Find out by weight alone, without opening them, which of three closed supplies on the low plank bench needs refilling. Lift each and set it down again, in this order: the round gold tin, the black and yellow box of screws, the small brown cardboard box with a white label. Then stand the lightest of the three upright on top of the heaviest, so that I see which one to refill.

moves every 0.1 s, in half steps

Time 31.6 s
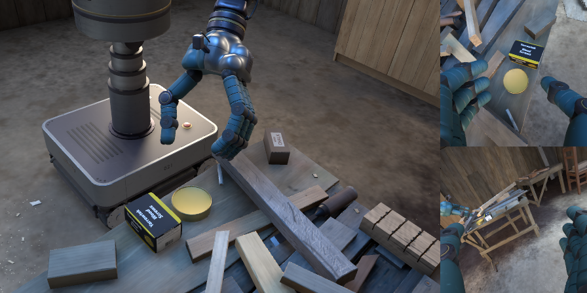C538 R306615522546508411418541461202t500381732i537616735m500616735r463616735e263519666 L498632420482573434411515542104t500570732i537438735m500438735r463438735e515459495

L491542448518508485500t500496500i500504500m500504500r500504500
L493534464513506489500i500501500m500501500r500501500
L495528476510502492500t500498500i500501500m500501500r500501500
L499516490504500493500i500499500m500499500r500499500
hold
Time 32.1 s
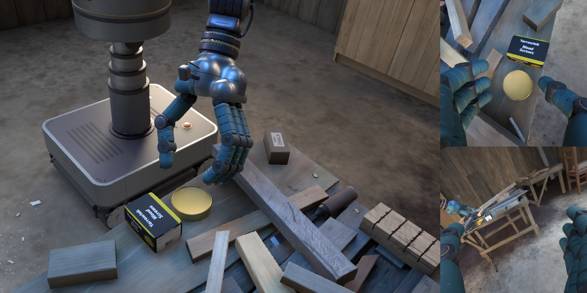C538 R306615522546508411418541461202t500381732i537616735m500616735r463616735e263518666 L496641412485580442414518547098t500566732i537439735m500439735r463439735e509463489

L501496503
L501494503500500500500t500499500
hold
hold
L497508494
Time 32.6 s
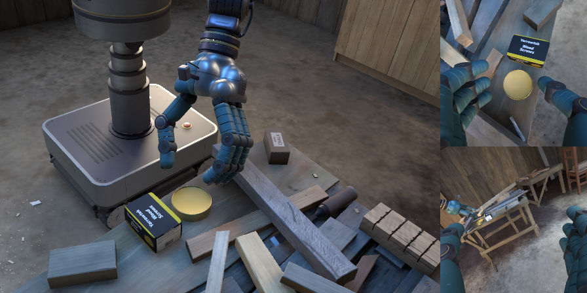C538 R306615522546508411418541461202t500381732i537616735m500616735r463616735e263519666 L496640412485580442414518547098t500565732i537439735m500439735r463439735e509462488

L492522486
L488538484
L491548488
L497552494
L498550499
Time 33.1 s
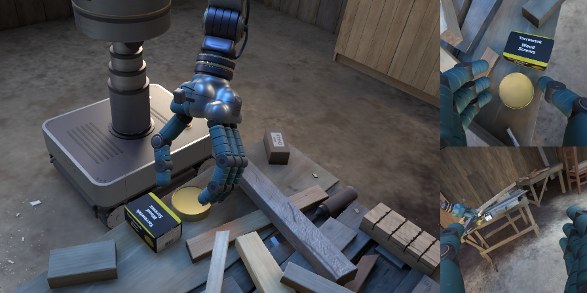C538 R306615522546508411418541461202t500381732i537616735m500616735r463616735e263518666 L494652408484580442414517547098t500565732i537439735m500439735r463439735e509473484

L501542503
L501534503
L501522503
L500514504
hold
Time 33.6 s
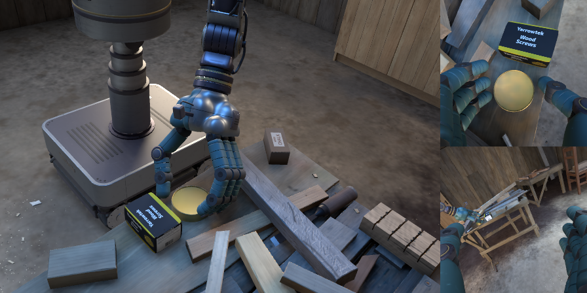C538 R306615522546508411418541461202t500381732i537616735m500616735r463616735e263518666 L494660408485580442414518547098t500565732i537439735m500439735r463439735e509481482

L501498503
hold
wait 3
L500492504
hold
hold
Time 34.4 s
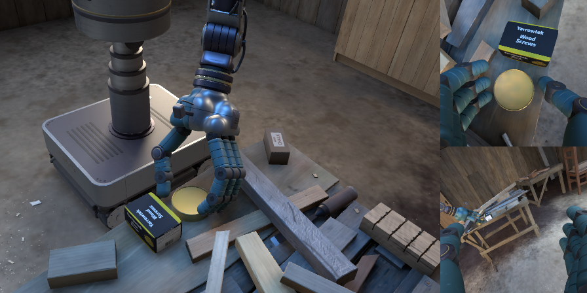C538 R306615522546508411418541461202t500381732i537616735m500616735r463616735e263519666 L494660409485580442414518547098t500565732i537439735m500439735r463439735e509481482

hold
Lt500498500i500502500m500502500r500502500
Lt500493500i500507500m500507500r500507500
Lt500488500i500512500m500512500r500512500
Lt500488500i500512500m500512500r500512500
Lt500488500i500505500m500505500r500505500
Lt500500499i500505500m500505500r500498500
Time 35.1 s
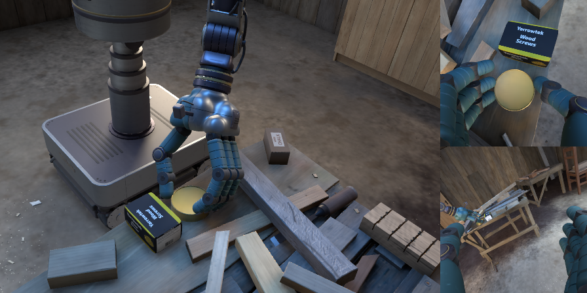C538 R306615522546508411418541461202t500381732i537616735m500616735r463616735e263519666 L494660409485580442414518547076t500555732i537451735m500451735r463448735e509481482

Lt500497499i500501499m500501499r500503499
Lt500493498i500504499m500504499r500508498
Lt500488498i500505499m500505499r500510498
L499494502t500488498
L501490503t500488498i500504499m500504499r500511499
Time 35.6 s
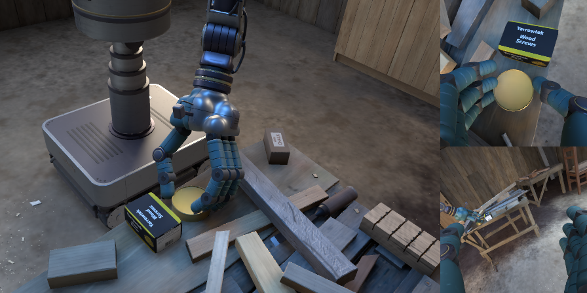C538 R306615522546508411418541461202t500381732i537616735m500616735r463616735e263519666 L494660409485580442414518547069t500553731i537456734m500456734r463446734e509481482

L501482503t500488498i500503499m500503499r500513498
L501474503
L499462502i500502500m500502500r500515498
L499450502
L499444502
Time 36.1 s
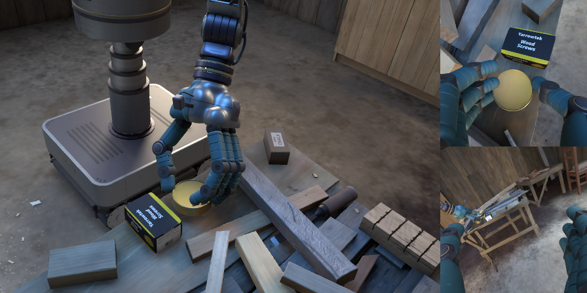C538 R306615522546508411418541461202t500381732i537616735m500616735r463616735e263519666 L494653409485580442414518547064t500551731i537459733m500459733r463445735e508475483

L502444501
L501458503
L502470501
L499484502
hold
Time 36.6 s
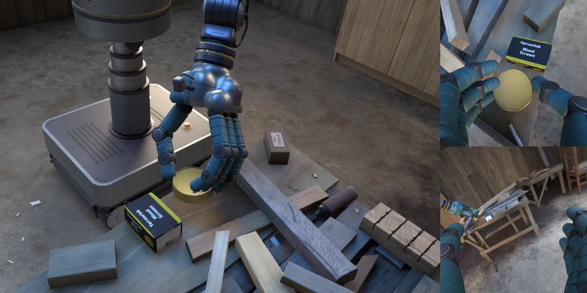C538 R306615522546508411418541461202t500381732i537616735m500616735r463616735e263519666 L494644408485580442414518547064t500551731i537459733m500459733r463445735e508467486

hold
hold
hold
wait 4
L501510503
L501526503
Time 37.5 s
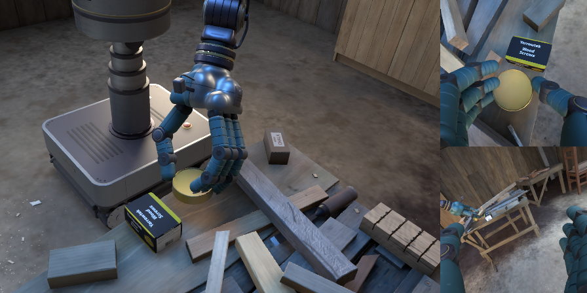C538 R306615522546508411418541461202t500381732i537616735m500616735r463616735e263519666 L494646409485580442414518547064t500551731i537459733m500459733r463445735e508468486

L501542503
L502546501498500499500
L501544503
L500536504e488540481
L501524503
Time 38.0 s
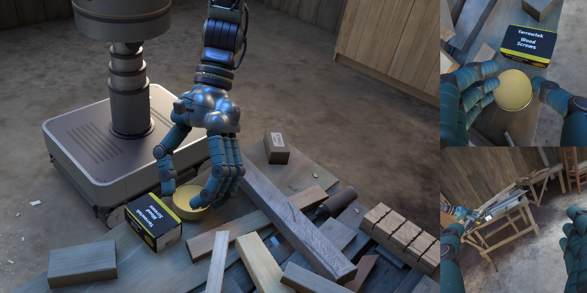C538 R306615522546508411418541461202t500381732i537616735m500616735r463616735e263518666 L494658408484580442414518547064t500551731i537459733m500459733r463445735e509479482

L498516503
hold
L501498503
hold
hold
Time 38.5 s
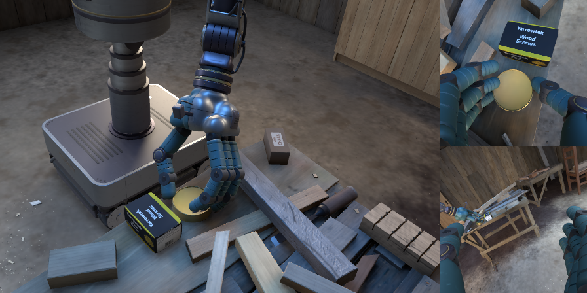C538 R306615522546508411418541461202t500381732i537616735m500616735r463616735e263519666 L494660409485580442414518547064t500551731i537459733m500459733r463445735e508481481

hold
L499496502t500495499r500508499
L499494502t500501500r500501500
L499492502i500499500m500499500r500499500
L501490503t500502500i500498500m500498500r500498500
L501480503t500502500i500497500m500497500r500498500
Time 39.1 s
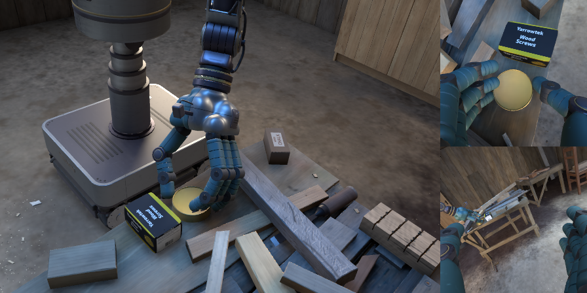C538 R306615522546508411418541461202t500381732i537616735m500616735r463616735e263519666 L494659409485580442414518547067t500553732i537458733m500458733r463443735e508481481

L501468503t500503500i500496500m500496500r500497500
L500448500501504503500t500508500i500486501m500486501r500492500
L498434499502508504500t500513500i500481501m500481501r500487500
L497428494504514505500t500517500i500477501m500477501r500484499
L491434492505516507500t500519500i500478500m500478500r500482499
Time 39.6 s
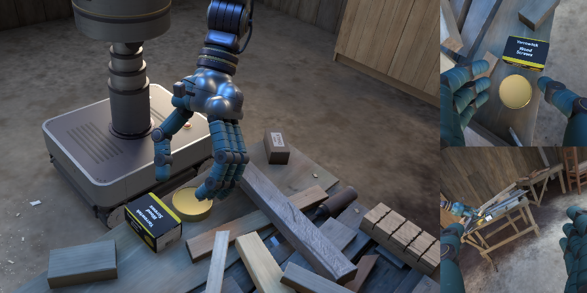C538 R306615522546508411418541461202t500381732i537616735m500616735r463616735e263519666 L493646408480581444416516553102t500567732i537437734m500437734r463429735e511470487

L492440490505518507500r500488499e554472550
L488448484505520507500i500491500m500491500r500495500e542482539
L483460474505520507500r500501500e514492513
L472472468505518507500r500503500e477498484
L469478466505516507500r500503500e452496467
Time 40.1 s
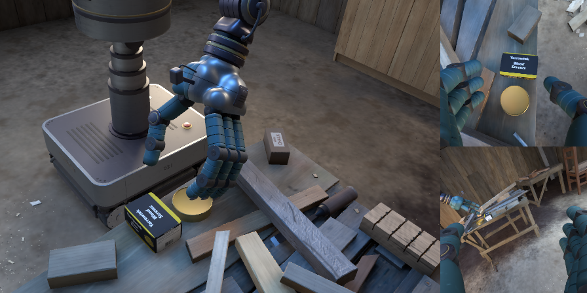C538 R306615522546508411418541461202t500381732i537616735m500616735r463616735e263519666 L488636402467582452425508566125t500578732i537425734m500425734r463422734e515464492

L462484462506518506500e442506457
L459492455507518504500e438518452
L460504461505516503500e436526451
L469508470503510502500
L483504485
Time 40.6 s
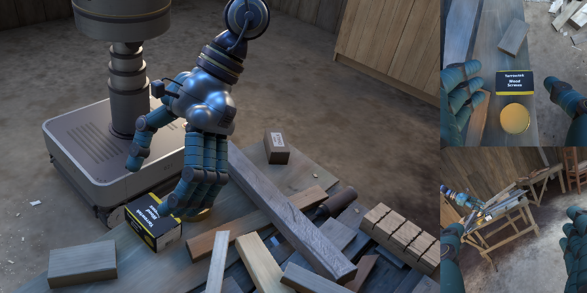C538 R306615522546508411418541461202t500381732i537616735m500616735r463616735e263518666 L479637393458582462434501575125t500578732i537425734m500425734r463423734e501468481

L495498497498500499500
hold
R501496503 L501494503498500499500
hold
hold
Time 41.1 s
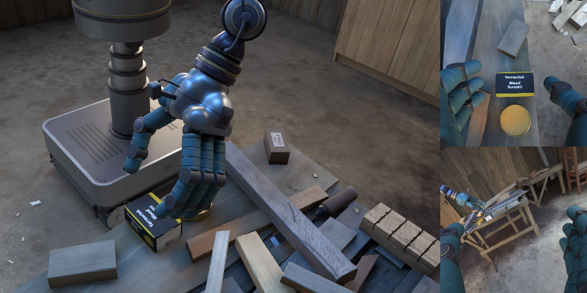C538 R306615522546508411418541461202t500381732i537616735m500616735r463616735e263518666 L478637393459583462434502575125t500578732i537425734m500425734r463423734e500469481

R501498503 L501496503
hold
hold
L501494503
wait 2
L501496503
hold
L497500501
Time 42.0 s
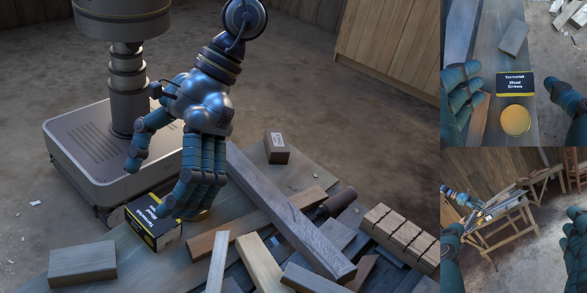C538 R306615522546508411418541461202t500381732i537616735m500616735r463616735e263519666 L479637393459583462434502575125t500578732i537425734m500425734r463423734e500469481

L489510496
L482526492
L480542491
L483552493
L490554497e505556487
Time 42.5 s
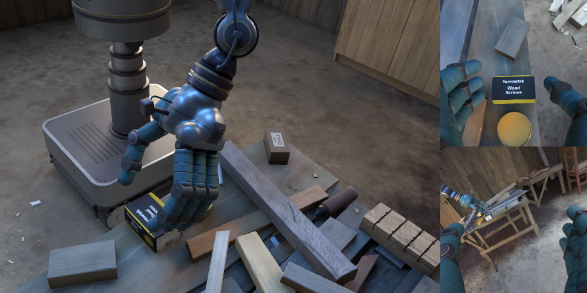C538 R306615522546508411418541461202t500381732i537616735m500616735r463616735e263519666 L475645391458583462435502576125t500578732i537425734m500425734r463423734e499476477

R501496503 L496550500e510552492
L501542503e510546494
L501532503e506538494
L502520501e504524498
L501510503e502518497
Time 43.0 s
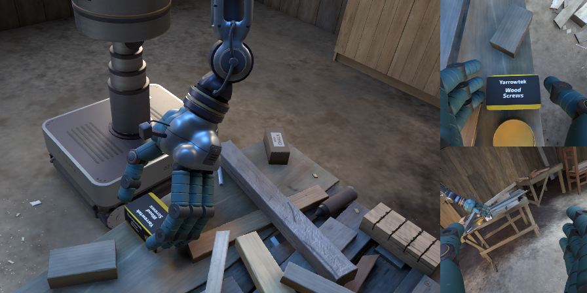C538 R306615522546508411418541461202t500381732i537616735m500616735r463616735e263518666 L474656390458582462435502576125t500578732i537425734m500425734r463424734e500487476

Le499510497
L501496503
hold
hold
Lt500499500i500502500m500502500r500502500
Lt500493500i500507500m500507500r500508500
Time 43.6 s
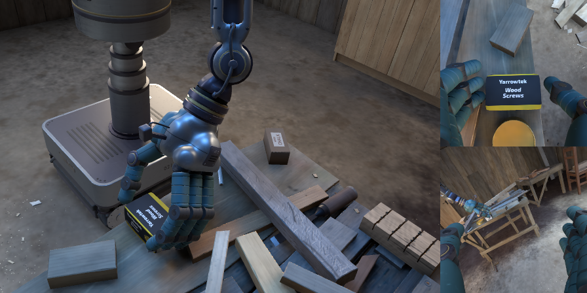C538 R306615522546508411418541461202t500381732i537616735m500616735r463616735e263519666 L474657390459582461434502575125t500578732i537425734m500425734r463424734e501487476

Lt500489500i500512500m500512500r500513500
Lt500489500i500512500m500512500r500513500
Lt500500501i500501500m500501500r500501500
Lt500499500i500498500m500501500r500499500
Lt500492500i500499500m500503500r500501500
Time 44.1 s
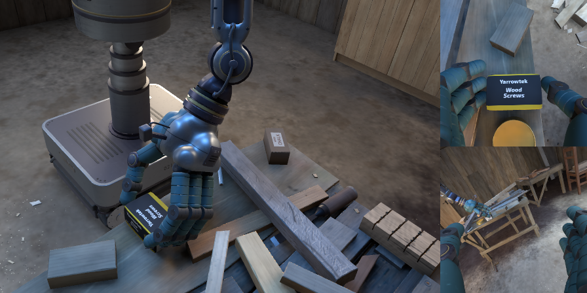C538 R306615522546508411418541461202t500381732i537616735m500616735r463616735e263519666 L474657390459583461434502575110t500571732i537433734m500432735r463433734e501487476

Lt500486499i500505500m500506500r500506500
hold
Lt500485499i500508500m500511500r500510500
L502492501i500507499m500512499
L502484501m500513499r500510499
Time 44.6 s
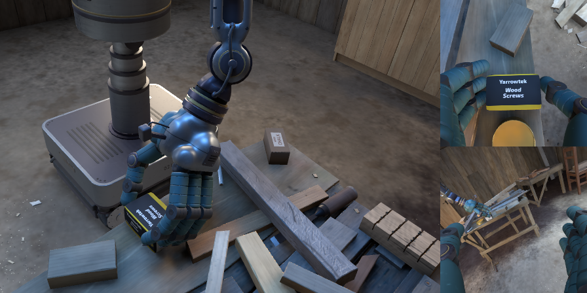C538 R306615522546508411418541461202t500381732i537616735m500616735r463616735e263519666 L474657390459583461434502575106t500567732i537442734m500433735r463434735e501487476

L501474503t500485498
L499458502i500501500r500510499
L499444502
L501436503e491458504
L501440503502500501500e490458506
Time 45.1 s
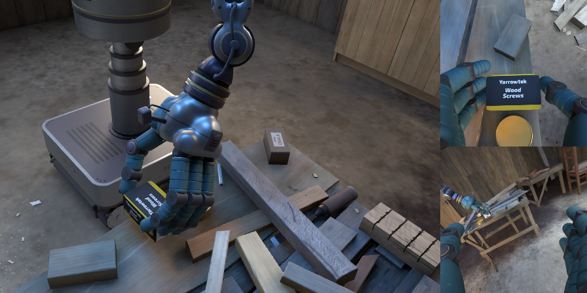C538 R306615522546508411418541461202t500381732i537616735m500616735r463616735e263519666 L475647390459582461434503575105t500567732i537444734m500433735r463434735e500479477

L501454503
L498470503
L499482502
L501488503
hold
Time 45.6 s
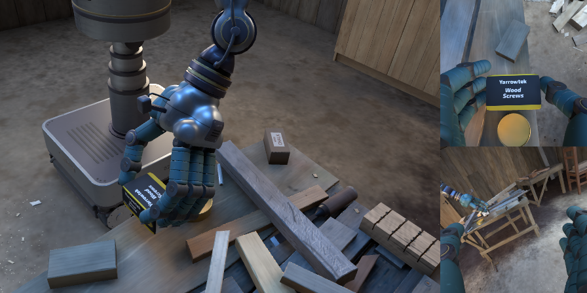C538 R306615522546508411418541461202t500381732i537616735m500616735r463616735e263519666 L474642390458582462434502575105t500567732i537444734m500433735r463434735e499474478

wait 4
L501492503
hold
hold
L501506503
L501522503
L500542504
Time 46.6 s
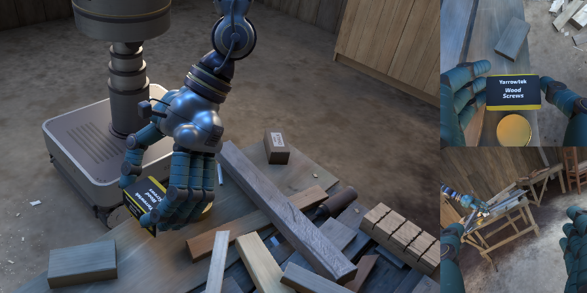C538 R306615522546508411418541461202t500381732i537616735m500616735r463616735e263518666 L474646390458582462434501575105t500567732i537444734m500433735r463434735e499476478

L501546503
L501544505e511550493
L501532503
L501522503
L498514503
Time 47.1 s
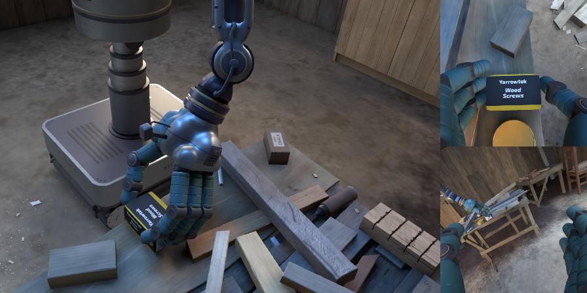C538 R306615522546508411418541461202t500381732i537616735m500616735r463616735e263518666 L474657390458582462434501575105t500567732i537444734m500433735r463434735e500487476

hold
L501498505
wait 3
L501498503t500493500m500506500r500505500
Lt500501500m500501500r500501500
L501496503i500499500m500499500r500499500
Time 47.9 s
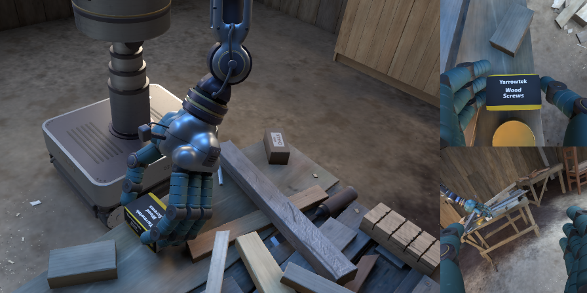C538 R306615522546508411418541461202t500381732i537616735m500616735r463616735e263519666 L474657390459583461434502575107t500568732i537444734m500433735r463434734e501487476

L501492503t500501500i500498500m500498500r500498500
L501482503t500501500i500497500m500498500r500498500
L501466503t500502500i500496500m500497500r500497500
L501444503500498500500t500508500i500486501m500492500r500491500
L501426505500494500500t500510500i500485501r500493500e496438514
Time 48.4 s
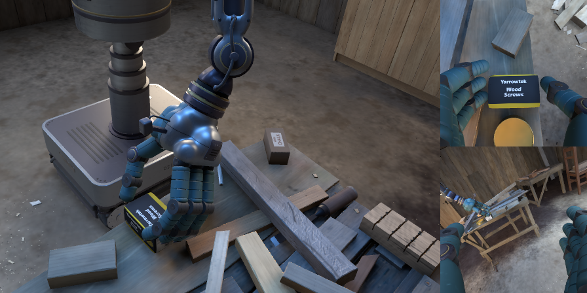C538 R306615522546508411418541461202t500381732i537616735m500616735r463616735e263519666 L475652390459582461433502575114t500571732i537439734m500429735r463430734e500482477

L510410515500490500500t500506500m500496500r500496500e505420526
L521402528500484500500t500502500m500501500
L539408544500482500500t500499500
R501496503 L549424559500480500500
L562444569500480500500
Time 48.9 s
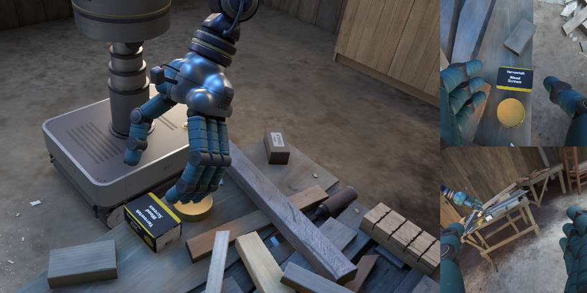C538 R306615522546507411418541461202t500381732i537616735m500616735r463616735e263519666 L482631398467583455423504564123t500577732i537427735m500426735r463425734e505459488

L565458575502478501500e540448554
L569470580502478501500e536458549
L571478581500476500500e525464540
L572486583500476500500e512470530
L570492582500476500500
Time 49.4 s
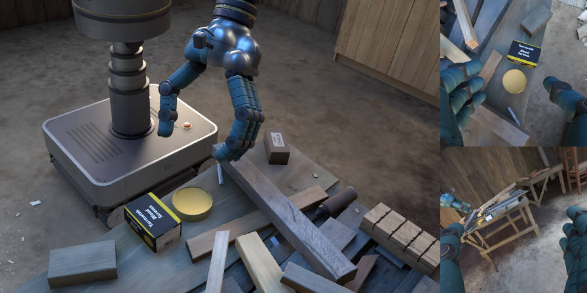C538 R306615522546508411418541461202t500381732i537616735m500616735r463616735e263519666 L500623416479583449411506546123t500577732i537427735m500426735r463425734e512447500

L573496582500476500500
L573500582501474498500
L573504582503474499500
L571508581504474498500
L574510580502476497500
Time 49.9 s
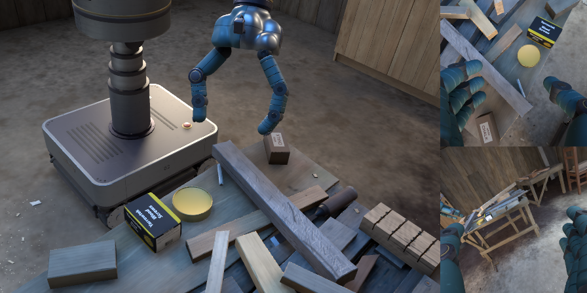C538 R306615522546508411418541461202t500381732i537616735m500616735r463616735e263519666 L519624437492583446403506525123t500577732i537427735m500426735r463425734e514443504

L572512579501476498500
L574516580501476498500
L572520579501476498500
L570526575502478497500
L568532574502478497500
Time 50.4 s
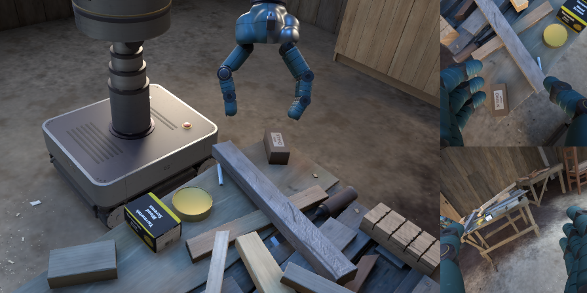C538 R306615522546508411418541461202t500381732i537616735m500616735r463616735e263519666 L537629456504584445400508504123t500577732i537427735m500426735r463425734e520446507

L558534564501482498500
L547536555501484498500
L534532536501490498500
L520526525501492498500
L511514513
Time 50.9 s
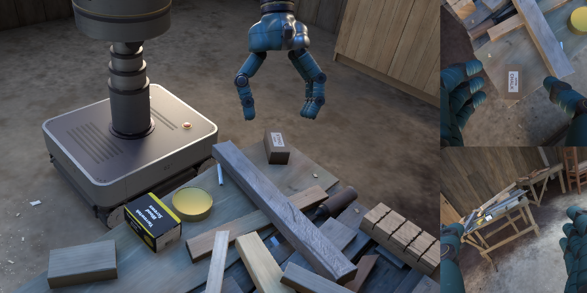C538 R306615522546508411418541461202t500381732i537616735m500616735r463616735e263519666 L549639468511584446401508493123t500577732i537427735m500426735r463425734e527456507

hold
L500496500501500498500
hold
hold
L501502498t500495500i500505500m500505500r500506500
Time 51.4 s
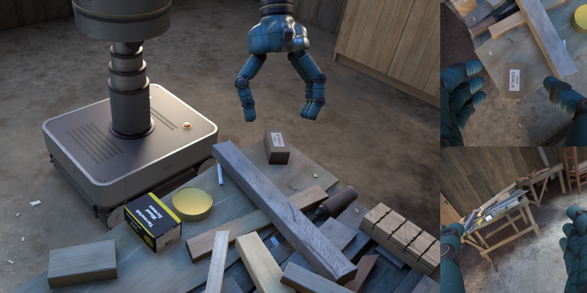C538 R306615522546508411418541461202t500381732i537616735m500616735r463616735e263519666 L549639468512584447401509492123t500577732i537427735m500426735r463425734e527456507

L502508492t500489500i500511500m500511500r500511500
L503516488t500488500i500512500m500512500r500512500
L503522488t500489500i500512500m500512500r500512500
L502526489t500489500i500512500m500512500r500512500
L502526492501500498500t500489500i500512500m500512500r500512500
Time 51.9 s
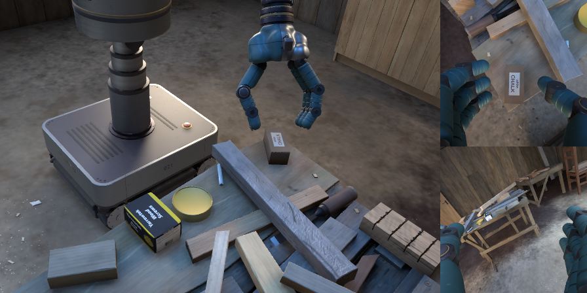C538 R306615522546508411418541461202t500381732i537616735m500616735r463616735e263519666 L550645465512584447401509492095t500564732i537442735m500441735r463441734e528461504

L500528496t500488500i500512500m500512500r500512500
L499528497t500488500i500505500m500511500r500511500e498534480
L501528498t500495500i500505500m500505500r500505500e500532484
L500528500t500495500i500504500m500504500r500504500e500536484
L501528503500500500500i500502500r500501500
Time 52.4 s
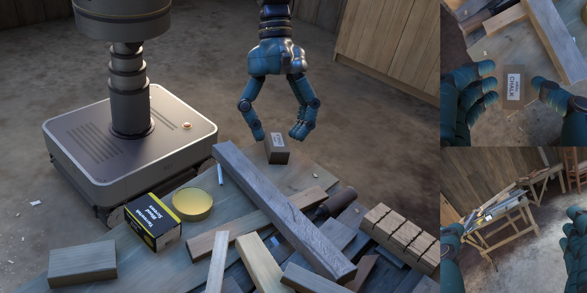C538 R306615522546508411418541461202t500381732i537616735m500616735r463616735e263519666 L550653463512584448401509492069t500551732i537453735m500454735r463453735e529469501

L501526503t500493498i500503499m500504499r500503499
L502522504t500499500i500501500m500501500r500501500
L501516503t500495499i500504499m500503499r500503499
L501508503t500500501i500501500m500499500r500500501
L499504502
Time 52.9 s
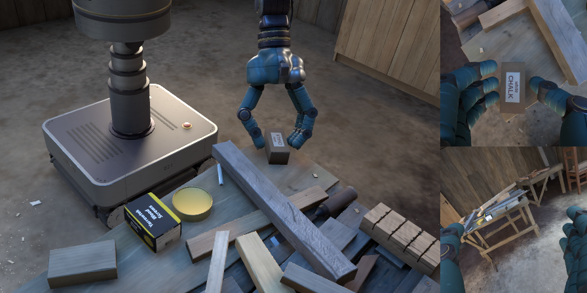C538 R306615522546508411418541461202t500381732i537616735m500616735r463616735e263519666 L550659463512584447401509492061t500546731i537456734m500457734r463456734e530475500

hold
Li500499500
hold
hold
L501498503t500494500i500505501m500505501r500507500
Lt500488500i500511501m500510501r500512500
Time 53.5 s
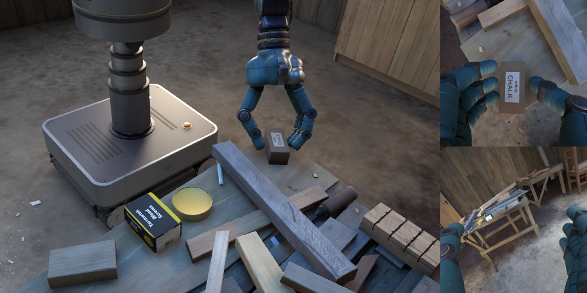C538 R306615522546508411418541461202t500381732i537616735m500616735r463616735e263519666 L550659463512584448401509492060t500545732i537457735m500457735r463458735e530476499

Lt500488499i500511500m500512500r500513499
Lt500497500i500501500m500501500r500501500
Lt500497499i500501499m500502499r500502499
Lt500494498i500502499m500503499r500503499
Lt500491497i500505498m500506498r500506498
Li500504499
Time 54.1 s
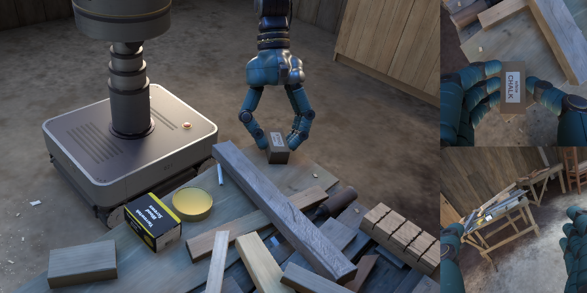C538 R306615522546508411418541461202t500381732i537616735m500616735r463616735e263519666 L550659463512584448401509492046t500537731i537466734m500463735r463465734e530476499

L501494503m500506499r500505499
L501492503m500506499
L501486503i500501500
L499480502
L499468502
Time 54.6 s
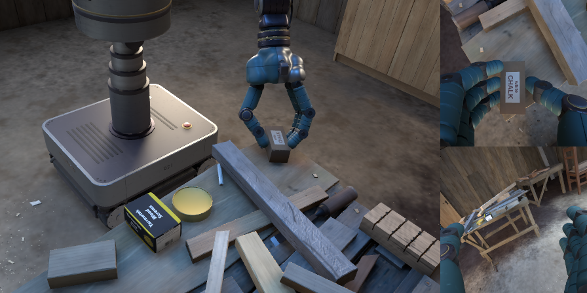C538 R306615522546508411418541461202t500381732i537616735m500616735r463616735e263519666 L550658464512584448401509492045t500537731i537468733m500463735r463466734e529474500

L500454500
L502446501
L501446503
L501456503
L500468500
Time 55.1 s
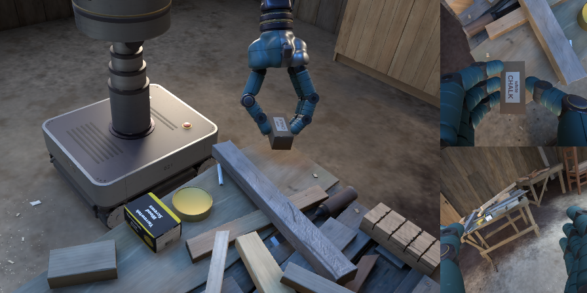C538 R306615522546508411418541461202t500381732i537616735m500616735r463616735e263519666 L550646464512584448401510492045t500537731i537469733m500463735r463466734e527463503

L500480500
hold
hold
hold
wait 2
L499498502
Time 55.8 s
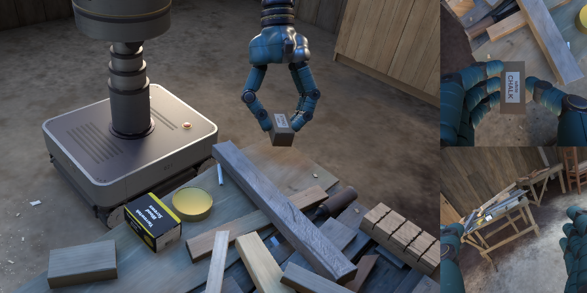C538 R306615522546508411418541461202t500381732i537616735m500616735r463616735e263519666 L550644463512584448401509492045t500537731i537469733m500463735r463466734e527461504

hold
hold
L499496502
hold
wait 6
L501510503
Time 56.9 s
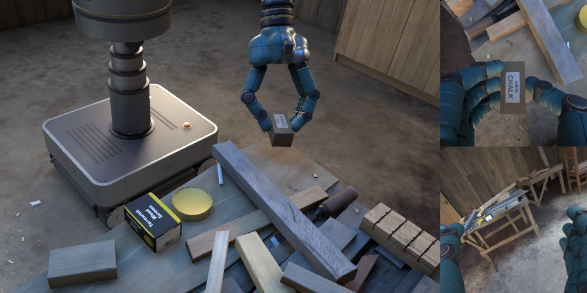C538 R306615522546508411418541461202t500381732i537616735m500616735r463616735e263519666 L550645463512584448401509492045t500537731i537469733m500463735r463466734e527461504

L501526503
L501544503
L502548501
L498546503
L500536504
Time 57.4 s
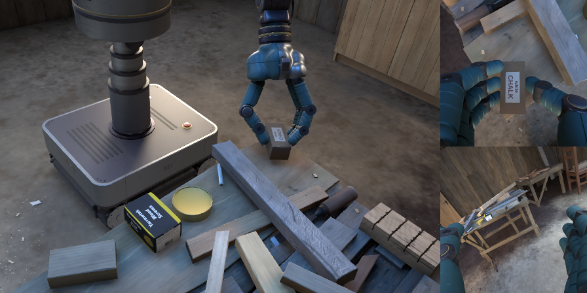C538 R306615522546508411418541461202t500381732i537616735m500616735r463616735e263519666 L550656463512584448401509492045t500537731i537469733m500463735r463466734e529472501

L498524503
L501516503
hold
L501500503
hold
